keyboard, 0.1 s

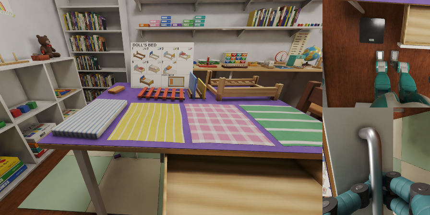R 247 358 69, 4 38 93, -1 93 -38, 0, tips 0 -4 142, 12 0 143, -12 0 143. L -140 -89 157, 0 100 0, 100 0 -5, 126, tips 0 75 145, 12 -74 147, -12 -74 147. Base. Head 3 26. Camera 1064, 0 44 90, 100 0 0

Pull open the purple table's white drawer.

R> a1 s3
